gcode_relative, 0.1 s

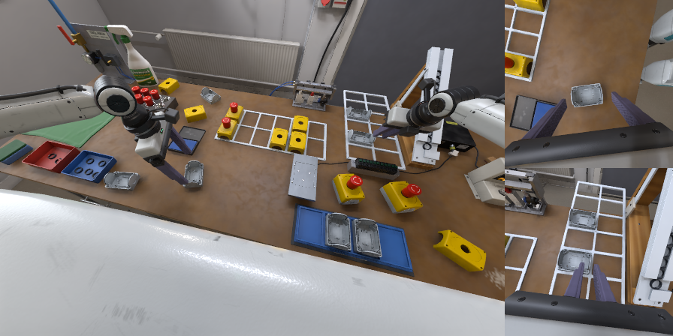R 694 -368 74, 48 -1 -88, -4 -100 -1, 22. L 388 297 89, 6 -19 -98, -95 -32 0, 110. Base. Head 13 57. Camera 137 15 547, 53 12 -84, 22 -98 0

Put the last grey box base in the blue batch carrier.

T1 G91 G1 X-0.4 Y0.5 Z-0.2 A-0.2 B0.0 C-0.1 S22.3
T2 G91 G1 X-0.5 Y1.2 Z-6.0
